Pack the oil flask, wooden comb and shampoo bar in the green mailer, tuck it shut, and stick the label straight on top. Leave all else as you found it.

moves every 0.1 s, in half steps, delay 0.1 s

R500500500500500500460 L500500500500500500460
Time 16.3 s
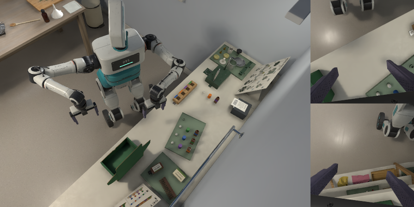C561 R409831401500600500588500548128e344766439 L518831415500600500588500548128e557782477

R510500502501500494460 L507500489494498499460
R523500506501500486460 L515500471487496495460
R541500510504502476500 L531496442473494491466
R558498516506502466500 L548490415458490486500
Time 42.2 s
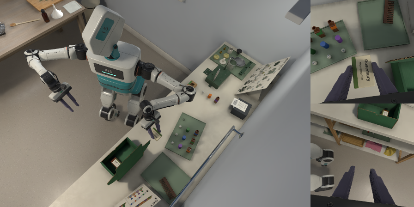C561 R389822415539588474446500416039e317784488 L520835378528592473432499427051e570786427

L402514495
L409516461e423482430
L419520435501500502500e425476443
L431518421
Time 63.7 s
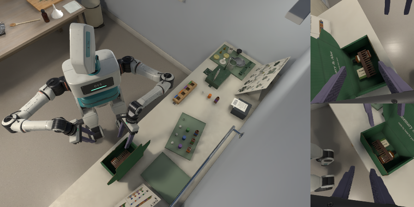C561 R430822366546588510522500402039e330785365 L476820362474586455443524578084e537777455

R498500500 B492500550
B493500543
B494500536
L499500498 B495500529
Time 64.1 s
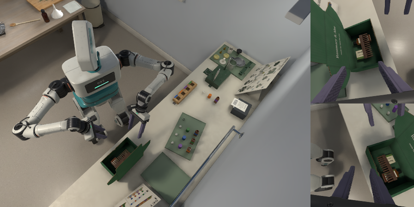C561 R444822373544588517536500407039e344785357 L490820376481586452432524569084e537777475

B496500521
R498500500 B498500512
L498500500
hold
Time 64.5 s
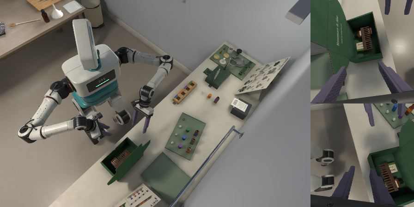C561 R448822376543588519541500409039e348785356 L494820381484586451428524565084e536777481

hold
hold
R500500498500500500540
R498500489498498500540 L505502497
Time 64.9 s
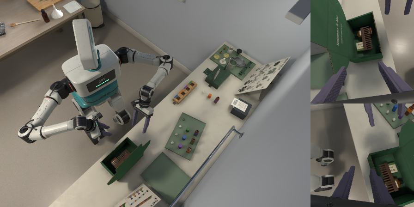C561 R448822376543588519541500409039e348785356 L494820381484586451428524565084e536777481

R497500477496494501540 L507502496
R499498452491490502532 L510502494
R499496430487488503500 L512504495
R497496411483484502500 L519506490
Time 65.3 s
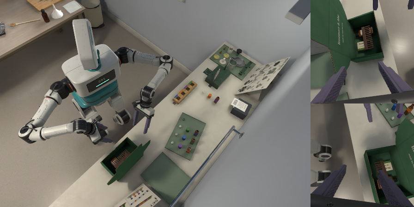C561 R448821366541590517547495412083e349785355 L496821380484586451428524565084e536777480

R497496396481480503500 L524506485
R496496390481480503500 L527506482
R498496388481482503500 L529508482500502500500
R498494388481482503500 L529506484
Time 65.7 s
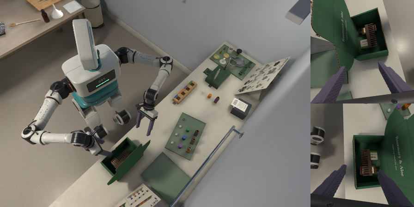C561 R447820342537593510560485422083e355784354 L502822376484586451429524566084e536779479

R498494388483484502500 L529506484
R498496390485488503500 L527506482
R499496393487490501500 L525506481
R500496405489494502500 L519506488
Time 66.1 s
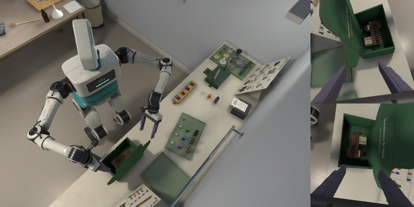C561 R447819318534594505569478431083e364782353 L508823372483586451429524566084e536780477

R501498420491496502500 L514504493
R501496445494498501500 L510502494
R500498465 L507504496
R500500484496500499500 L505502497
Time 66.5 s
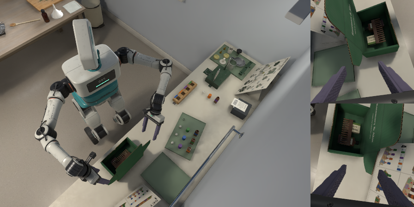C561 R447819305534594503571477433083e373780353 L510824371483586451429524566084e535781476

hold
R500500498
hold
hold
R502506500 L499508498
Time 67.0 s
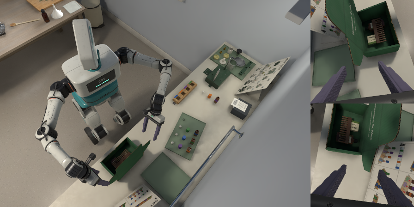C561 R447819304534594502571475434083e373780353 L511824371483586451429524566084e535781476

R504516501 L496516493
R510532500 L491528485
R514542501 L491538479
R514546503 L489542477
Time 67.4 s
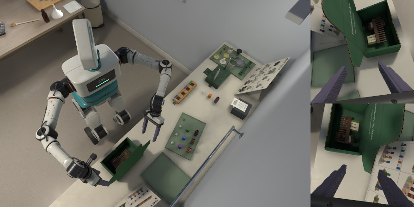C561 R448824304534594501571475434083e373783352 L509829368483586451429524566084e535784474

R512544501 L489540479
R510534500e505506497 L492530484
R508520502500498500500 L497520489
R504508501
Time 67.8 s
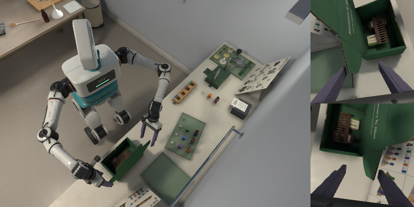C561 R451832305534594502571476434083e373785352 L508836364483586451429524566084e533787471

R500502500500500500500 L498502500
R500500500
R500500500500500500460 L500500500500500500460
R500500500500500500460 L500500500500500500460
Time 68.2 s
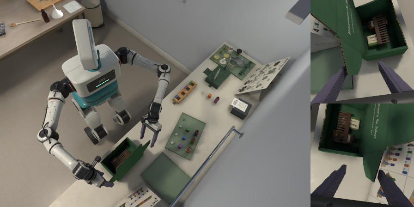C561 R451833305534594502571476434083e373786352 L507837364484586451429524566084e533787470

R500500500500500500460 L500500500500500500460
R500500500500500500460
R500500500500500500460
R500500500500500500460 L500500500500500500460
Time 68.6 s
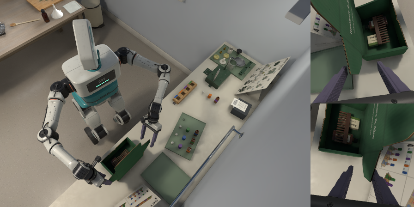C561 R451833305534594502571476434044e373786352 L507837364484586451429524566057e533787470

R500500500500500500460 L500500500500500500460
R500500502500500500466 L500500500500500500460
L500500500500500500468
hold
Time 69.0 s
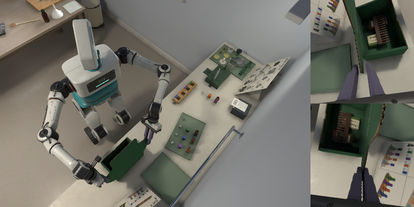C561 R451833305534594502571476434002e373786352 L507838364484586451429524566003e533787470

hold
hold
hold
R500500500500504498500 L498500501498496500500
R498500501500508498500 L497500503498492501500
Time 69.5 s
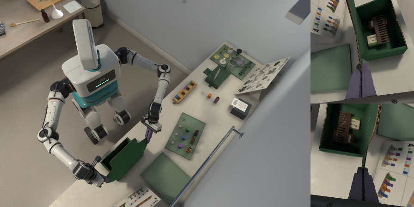C561 R451833305534594502570476433002e373786352 L507838364484586451428524565002e533787471

R497502505503516497500 L493500504497484503500
R494502507503522495500 L490502506495478503500
R493504511503528495500 L486502507495472505500
R491504512506532493500 L484502508494468507500e504488509
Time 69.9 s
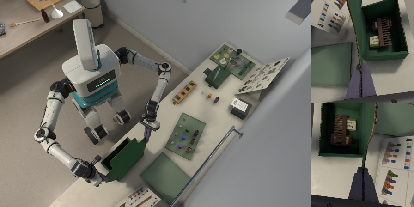C561 R450833307537593498558476422002e367787352 L505838365491583446418524551002e535787473

R493504513507534496500 L482504508494468507500e502488507
R493504513507534496500 L482504506494468507500e500490502
R494504515506534493500 L482504506494466507500e499496498
R494504515506534493500 L481504503494466507500
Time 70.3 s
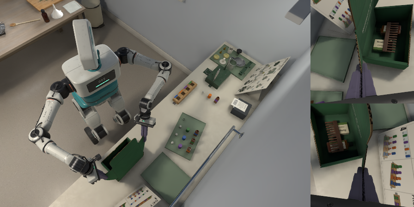C561 R448834309539592494538478410002e361788353 L502839367500581441407523530003e535784474

R496504516507534496500 L479504503494468507500
R497506514507534496500 L479506501496468507500
R499504514505534495500 L479504501494468507500
R498502516505534495500 L480504499494466507500
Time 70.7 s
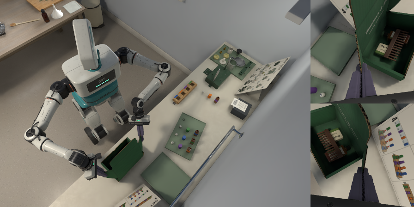C561 R447835313541590487509482402002e353789354 L498840368514578439402519500003e533785470

R499502514505534495500 L480504497494466507500
R501504515505534495500 L480504497494468507500
R503502515506534493500 L480504497494468507500
R503502515506534493500 L479502495494468507500
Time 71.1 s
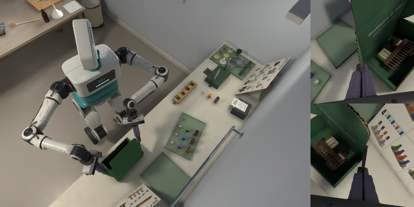C561 R447836317541589481482487403002e350789355 L494840367527576441404513474003e528786461

R505502514505534495500 L479502493494468507500
R507502514505534495500 L482504491494468507500e463500456
R507502514506534493500 L482502491494466507500
R507500514506534493500 L482502491492468506500
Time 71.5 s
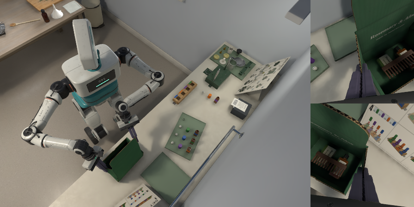C561 R448836320538589475456493410002e351789355 L490841366539575446414507449003e520786452

R507502514504534493500 L482504489493468504500
R507504514500532490500 L482506489489468502500
R503510515496528484500 L483512494484474496500
R498516516491524479500 L484518498480480491500
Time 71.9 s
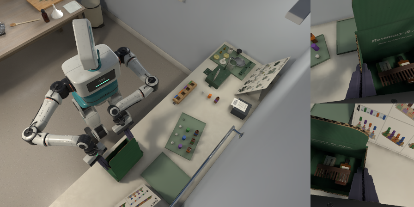C561 R450837323539585466436499423002e349790355 L487842364551570450429502430003e511789444

R493522513483514477500 L485522503477488484500e465504475
R489524512479504476500 L486524507478496480500e470488480
R487524509480500481500e449518523 L490524508480502479500e467488482
R490520508483498484500e460510519 L492522506484502482500e471490483
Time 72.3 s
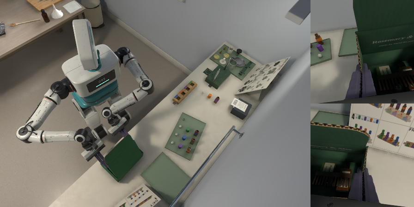C561 R448841326550573453431501428002e340794358 L485846364562554444433500426003e505789440

R495514505488498491500 L495516505489502487500e475492486
R497510503493498496500 L495512503494502492500e485494492
Le491496496
hold
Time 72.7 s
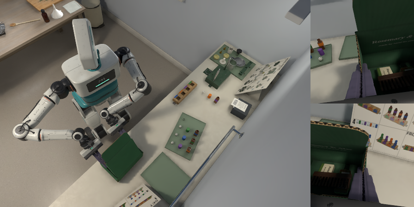C561 R447844327557563448432501426002e333796362 L484848365567543439433500426003e499787437

L498504501
hold
R500502500501500502520
hold
hold
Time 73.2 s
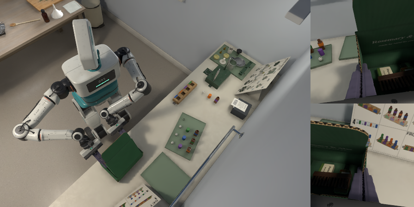C561 R447844327557564448432501426003e333796362 L484848365567544439433500426003e500787437

hold
hold
hold
R500498500
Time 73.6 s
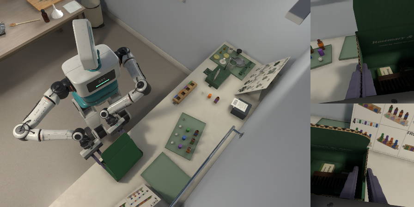C561 R447844327557564448432500426022e334796362 L484849365567543439432500426003e499787437

R495492503
R489482510
R481462518
R472446522500498502540
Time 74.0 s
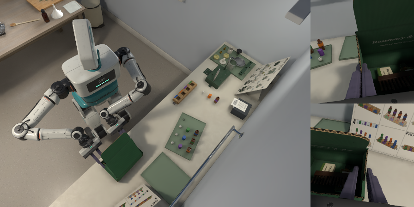C561 R444840329556564448432500426022e331795363 L484849365567543439432500426003e499787437

R466438512496486507540
R466432498495472513540
R467432482494460517540
R468432470491450520537
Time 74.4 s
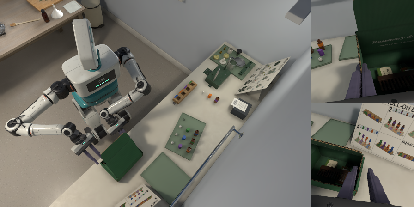C561 R437825329560568457448492415049e323791368 L484849365567543439432500426003e499787437

R467432465488444522500
R472434471488442524500
R496440484488442524500
R521450499488442524500
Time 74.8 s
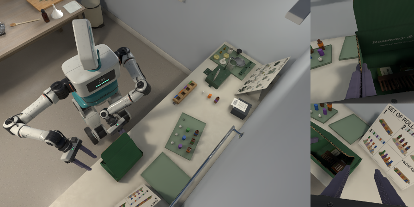C561 R431812323562574475485480403064e323789368 L484849365567543439432500426003e499787437

R546460513488442524500e588466452
R567468522488442524500
R574472526488444524500
R572474526488446524500
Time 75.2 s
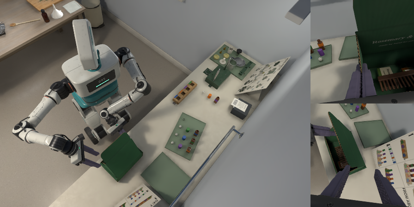C561 R445802327553585497538473411064e348780356 L484849365567543439432500426003e499787437

R562474523489452520500
R553480519490460516500
R545502519493470513500
R540524522494480509500
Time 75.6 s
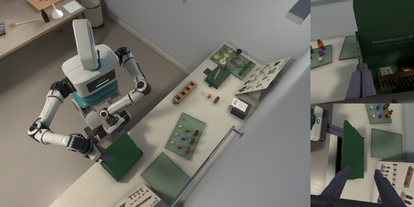C561 R457799332540591506567475430064e369773354 L484849365567543439432501426003e499787437

R532544522497490505500
R523552522500496502500
R514550520
R504542517501500502500
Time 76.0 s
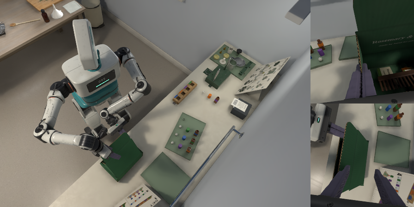C561 R462808337537592507571476434064e372776353 L484849365567543439432500426003e499787437

R494534517505500505500
R487532518509500506500
R486536515510500509500
R486540513508500510500
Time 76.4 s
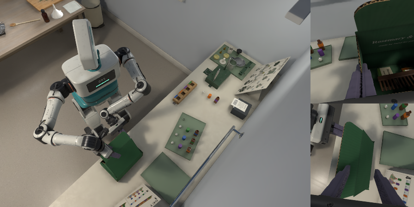C561 R460815340533594512572483433064e371780353 L484849365567542439432500427003e499787436

R489542510508500508500
R492542506508500508500
R498542501508500508500
R500542498508500508500
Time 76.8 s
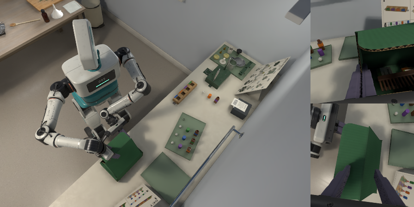C561 R459823342527595517573491433064e373782352 L484849365567542439432500427003e499787436

R503542497508500510500
R505540495506502508497
R506530493503502505500
R503520495
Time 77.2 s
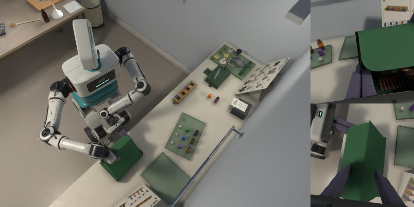C561 R460830341522595522573499432064e378784352 L484849365566543439432500427003e499787437

R503516495497500497500
R506514493495500495494
R506512493495500495500
R506510493494500492491e484500498
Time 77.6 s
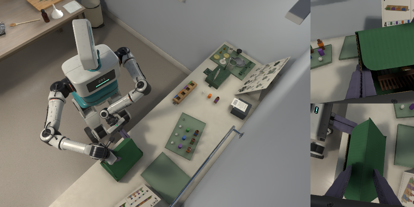C561 R461832340524595520573496432055e377786352 L484849365566543439432501426003e499787437

R506512493492500492500
R506512493494500492500
R506512493494500492500
R506510493
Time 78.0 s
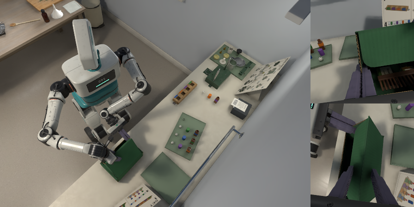C561 R462833339529594515573488433047e373786352 L484849365567543439432501426003e499787437

R505506495497500497500
hold
hold
L498502500500502502520
hold
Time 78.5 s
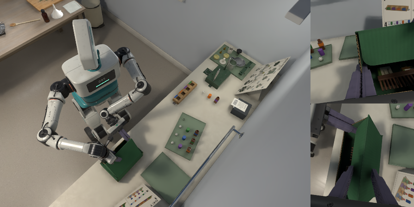C561 R462834339530594514573487433047e372786352 L484849365567543439432501426003e499787437

hold
hold
hold
L497498503501500502500
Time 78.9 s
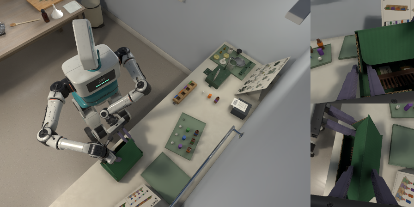C561 R462834339530594514573487433047e372786352 L483849365566544439432500427023e500787437

L489496512507500506500
L478494521511500513500
R500504498499502498500 L470492532516500518500
R500506500497502495500 L465488543520500521500
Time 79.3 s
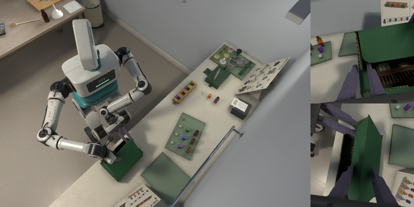C561 R462834339530594514573487433047e372787352 L480848369562552442432500427023e502785438

R498508501495500495500 L471486553523500524500
R495512503492500492500 L503486565525500525500
R493516504490500489500 L534484570523504522500
R490520506487500485500 L541486553521516515500
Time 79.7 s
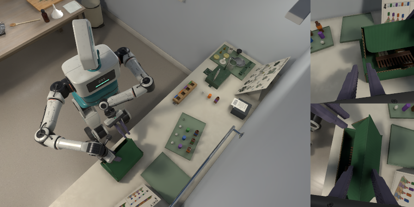C561 R461835340535593509572479434047e365788352 L477845382551571452431500428023e513782446

R488524507484500482500 L534490529520530509478
R487526509482500481500 L530492513519542507500e559482570
R488528507482500481500 L529490509517546504500
R488530507482500479500 L529490509516548504500
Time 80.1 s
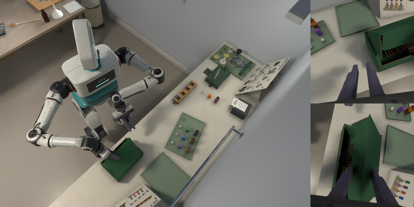C561 R459839342548588497567461437047e351792354 L485842388533581452415504448000e527779462

R490532508482500479500 L527492509516548504500
R492528506482500481500 L529490509516548504500
R493524504487500486503 L529490509517548504500
R492518506501500502500 L528490511517550504500
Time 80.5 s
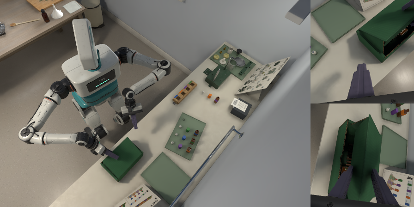C561 R457845343561577485560442445048e340796358 L491840391513588454402506483000e535779476

R490514508515500516509 L528492511516548502500
R490510508521500524500 L526492511514546501500
R490508508524500527506 L522492512514542503500
R487510509526500529500 L520494511512534503500
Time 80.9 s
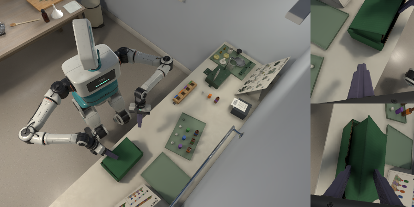C561 R456847345554583492564452440058e344795357 L496838393498592462401504515000e537780482

R487510511526500529505 L515496508510526502500
R487508511524500527500 L511496505506518499500
R489512512521500524500 L506498501504510499500
R492514508515500516500 L504498501502504500500
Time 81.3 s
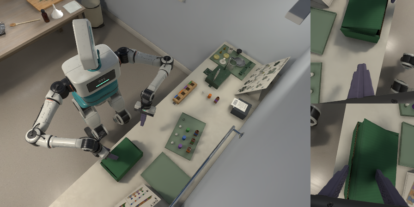C561 R453849347536593508572478434070e355794354 L499836394489595470406500535000e538781483

R495518505510500511500
R495520505 L500500500
R497520503
R498518501
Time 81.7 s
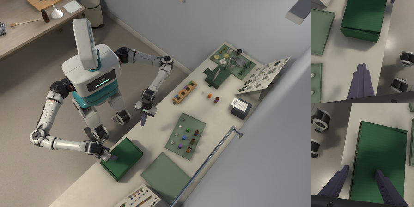C561 R452852348529595516573489433070e359795353 L500836395488595471407500537000e538781482

R498516501
R498512501
R498510501
hold
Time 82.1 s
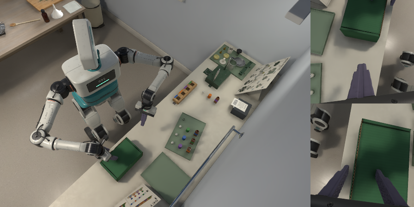C561 R452855348529594515573489432070e359796353 L500836395488595471407500537000e538781482

hold
R500496502
R498484501501500502480e502484499
R500462500504504501500
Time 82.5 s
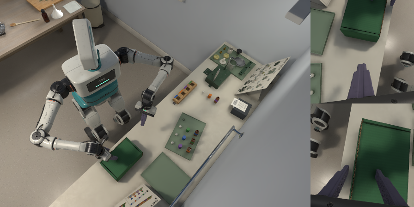C561 R452854349528595516573489433070e359794353 L500836395488595471407500537000e538781482

R502446500510510502500
R501456502520518503500
R501474504528526505500
R502480507532532504500
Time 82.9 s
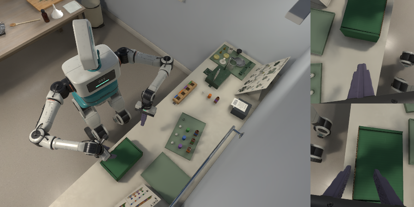C561 R452845349529593523565498424050e361792353 L500836395488595471407500537000e538781482

R502480507534534504500
R501482506534534504500
R503482505532532504500
R503484503526526504500
